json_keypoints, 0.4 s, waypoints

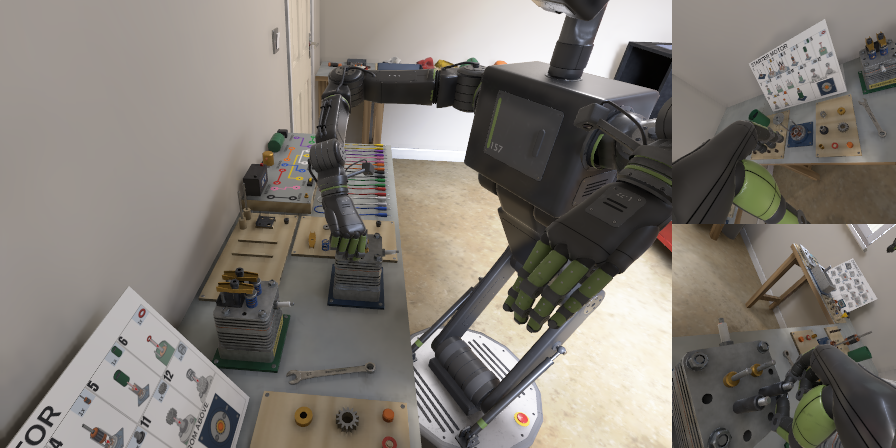R 470 -53 115, 17 5 -98, -10 99 3, 1, tips 18 35 106, 19 59 108, 6 43 67, -10 40 60, -21 39 55. L 405 344 339, 0 0 -100, -100 0 0, 96, tips 15 12 123, 21 -106 124, 4 -106 125, -13 -107 122, -28 -104 102. Base. Camera 780 530 652, -36 -74 -56, -90 43 2
{"right": {"points": [449.5, -58.4, 233.0, 470.7, -63.0, 114.5, 468.7, -42.4, 115.1], "thumb": [17.7, 35.5, 106.0], "index": [18.5, 58.8, 108.5], "middle": [6.2, 43.4, 67.4], "ring": [-9.6, 39.9, 59.8], "little": [-20.9, 39.4, 54.8]}, "left": {"points": [404.9, 344.6, 459.1, 346.7, 344.3, 339.2, 462.7, 344.3, 339.0], "thumb": [15.0, 12.0, 123.1], "index": [21.1, -105.7, 124.2], "middle": [4.0, -106.2, 125.3], "ring": [-12.6, -106.9, 121.5], "little": [-28.2, -104.4, 102.2]}, "base": [0.0, 0.0, 0.000]}

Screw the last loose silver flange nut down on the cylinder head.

{"right": {"points": [448.1, -55.1, 232.0, 468.0, -63.9, 113.6, 470.7, -44.1, 114.3], "thumb": [20.8, 59.4, 88.4], "index": [24.4, 33.0, 87.8], "middle": [6.2, 44.4, 63.0], "ring": [-9.7, 40.4, 58.0], "little": [-21.1, 40.4, 51.8]}, "left": {"points": [405.2, 344.9, 458.9, 346.8, 344.6, 339.1, 462.8, 344.6, 338.8]}}
